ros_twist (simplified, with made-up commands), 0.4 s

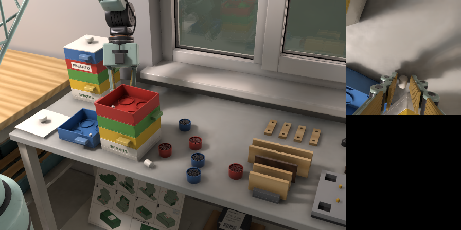R 648 -13 31, -39 -19 -90, 44 -90 -1, 31. Base. Camera -321 -714 739, 76 39 -52, 44 -90 -3

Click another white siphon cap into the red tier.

twist: {linear: {x: -0.001, y: -0.001, z: -0.003}, angular: {x: -0.01, y: -0.01, z: 0.00}}
gripper: {position: 0.000}
cmd_vel: {linear: {x: 0.000, y: 0.000}, angular: {z: 0.000}}
